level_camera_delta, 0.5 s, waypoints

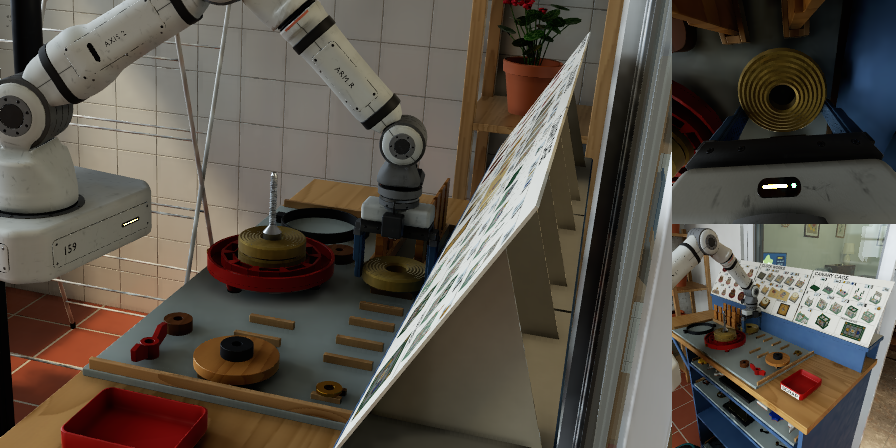R 126 557 1361, 1 100 0, 96 -1 -29, 105. Base. Camera 604, 2 33 94, 100 -6 0

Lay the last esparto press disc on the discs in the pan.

R418356503506500498487 B500500500
